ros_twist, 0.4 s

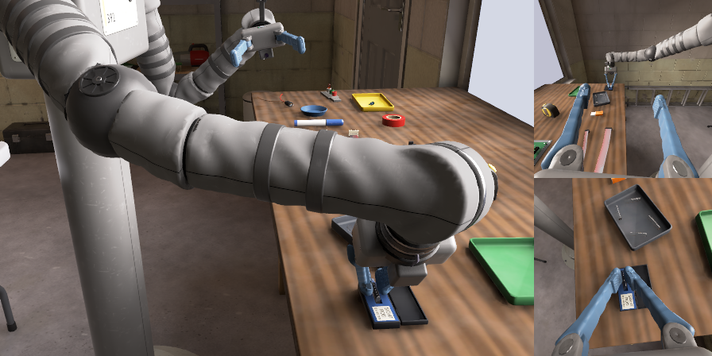R 575 -420 28, -9 59 -80, 99 16 0, 6. L 385 62 248, 18 -98 -7, -97 -16 -17, 124. Camera 493 -975 415, -10 91 -40, 99 10 -1

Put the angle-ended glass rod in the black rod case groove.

right_twist: {linear: {x: 0.000, y: -0.005, z: 0.002}, angular: {x: 0.02, y: 0.00, z: 0.00}}
right_gripper: {position: 0.007}
left_twist: {linear: {x: 0.000, y: 0.000, z: 0.000}, angular: {x: 0.00, y: 0.00, z: 0.00}}
left_gripper: {position: 0.124}
